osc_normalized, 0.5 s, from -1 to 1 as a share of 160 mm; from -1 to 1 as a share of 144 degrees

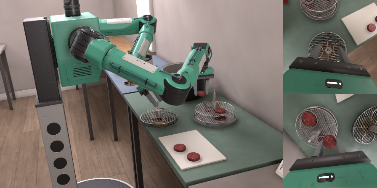R 598 -211 144, 0 0 -100, -98 21 0, 42. L 391 -154 112, 45 -35 -82, -62 -78 -1, 60. Base. Camera -40 -1515 677, 23 91 -34, 96 -28 -8

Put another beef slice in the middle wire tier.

[0.301, 0.106, -0.192, 0.000, 0.000, 0.000, 0.26, 0.000, 0.000, 0.000, 0.000, 0.000, 0.000, -0.08, 0.000, 0.000, 0.000]
